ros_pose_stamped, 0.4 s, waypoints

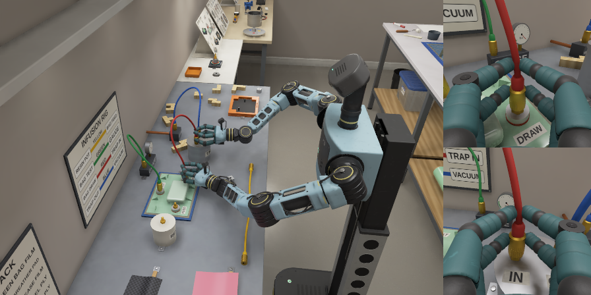R 637 -267 1046, 100 9 -2, 9 -99 9, 2, tips 18 -6 131, 19 12 131, -19 15 130, -19 -15 130. L 662 -99 977, 87 -49 0, -49 -87 -1, 2, tips 18 9 131, 19 -10 131, -19 -14 130, -19 16 130. Base. Camera 350 1149 1986, 10 -81 -57, -99 -12 0
right_pose: {position: {x: 0.6369, y: -0.2673, z: 1.0462}, orientation: {x: -0.713, y: -0.063, z: -0.698, w: 0.002}}
right_gripper: {position: 0.0020}
right_thumb: {thumb_x: 0.0185, thumb_y: -0.0064, thumb_z: 0.1312}
right_index: {index_x: 0.0186, index_y: 0.0118, index_z: 0.1310}
right_middle: {middle_x: -0.0186, middle_y: 0.0152, middle_z: 0.1304}
right_ring: {ring_x: -0.0186, ring_y: -0.0151, ring_z: 0.1302}
left_pose: {position: {x: 0.6618, y: -0.0986, z: 0.9767}, orientation: {x: 0.684, y: -0.185, z: 0.684, w: 0.175}}
left_gripper: {position: 0.0022}
left_thumb: {thumb_x: 0.0183, thumb_y: 0.0087, thumb_z: 0.1312}
left_index: {index_x: 0.0186, index_y: -0.0096, index_z: 0.1313}
left_middle: {middle_x: -0.0186, middle_y: -0.0144, middle_z: 0.1304}
left_ring: {ring_x: -0.0186, ring_y: 0.0158, ring_z: 0.1304}
base: {forward: 0.0000, left: 0.0000, turn_left: 0.000}

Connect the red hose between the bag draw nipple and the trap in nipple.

right_pose: {position: {x: 0.6376, y: -0.2669, z: 1.0463}, orientation: {x: -0.713, y: -0.063, z: -0.699, w: 0.002}}
right_gripper: {position: 0.0111}
right_thumb: {thumb_x: 0.0185, thumb_y: -0.0217, thumb_z: 0.1301}
right_index: {index_x: 0.0186, index_y: 0.0198, index_z: 0.1294}
right_middle: {middle_x: -0.0186, middle_y: 0.0208, middle_z: 0.1299}
right_ring: {ring_x: -0.0186, ring_y: -0.0208, ring_z: 0.1297}
left_pose: {position: {x: 0.6617, y: -0.0986, z: 0.9773}, orientation: {x: 0.684, y: -0.184, z: 0.684, w: 0.175}}
left_gripper: {position: 0.0115}
left_thumb: {thumb_x: 0.0183, thumb_y: 0.0220, thumb_z: 0.1301}
left_index: {index_x: 0.0186, index_y: -0.0201, index_z: 0.1297}
left_middle: {middle_x: -0.0186, middle_y: -0.0205, middle_z: 0.1299}
left_ring: {ring_x: -0.0186, ring_y: 0.0205, ring_z: 0.1299}
base: {forward: 0.0002, left: -0.0001, turn_left: 0.000}
